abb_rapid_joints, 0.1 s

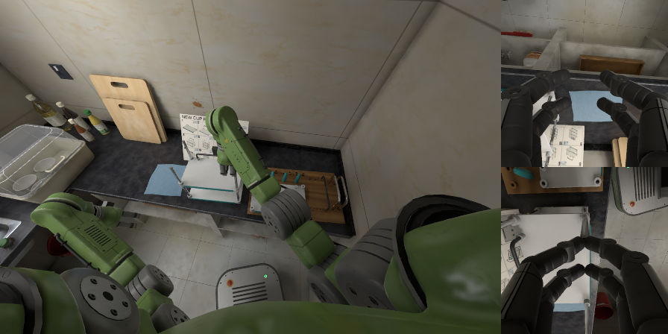R joints -26 1 81 32 119 150 -20, 503 10 323, 0 0 -100, -97 26 0, 0, tips 18 -6 147, 18 7 147, -18 7 147, -18 -7 147. L joints 44 -22 60 77 139 138 -18, 393 437 230, 22 -5 -97, 26 97 0, 32, tips 18 24 147, 18 -24 147, -18 -23 147, -18 24 146. Torso joints 836. Base. Camera 105 -10 895, 57 -9 -81, -16 -99 0
T_ROB_R: MoveAbsJ [-26.1,0.9,80.6,31.9,118.6,149.5,-20.2], vmax, fine, tool0;
T_ROB_R: g_MoveTo 0.0;
T_ROB_R: Set_thumb [18.2,-6.2,147.1];
T_ROB_R: Set_index [18.4,7.4,147.5];
T_ROB_R: Set_middle [-18.4,7.5,146.8];
T_ROB_R: Set_ring [-18.4,-7.1,146.8];
T_ROB_L: MoveAbsJ [44.5,-22.3,60.3,77.3,139.0,138.2,-17.9], vmax, fine, tool0;
T_ROB_L: g_MoveTo 32.1;
T_ROB_L: Set_thumb [18.4,24.2,146.8];
T_ROB_L: Set_index [18.4,-23.9,147.0];
T_ROB_L: Set_middle [-18.4,-23.4,146.7];
T_ROB_L: Set_ring [-18.4,23.8,146.4];
Set_torso [836.2];
Set_base [0.0,0.0,0.0];

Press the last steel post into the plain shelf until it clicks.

T_ROB_R: MoveAbsJ [-26.1,0.9,78.9,33.1,119.5,148.4,-19.3], vmax, fine, tool0;
T_ROB_R: Set_thumb [18.2,0.7,144.1];
T_ROB_R: Set_index [18.4,-2.2,142.8];
T_ROB_R: Set_middle [-18.4,-0.4,143.3];
T_ROB_R: Set_ring [-18.4,1.3,143.3];
T_ROB_L: MoveAbsJ [44.4,-22.2,60.3,77.2,139.0,138.2,-17.9], vmax, fine, tool0;
T_ROB_L: g_MoveTo 32.0;
T_ROB_L: Set_index [18.4,-23.8,147.0];
T_ROB_L: Set_middle [-18.4,-23.5,146.6];
T_ROB_L: Set_ring [-18.4,23.5,146.6];
Set_base [0.0,-0.2,0.0];
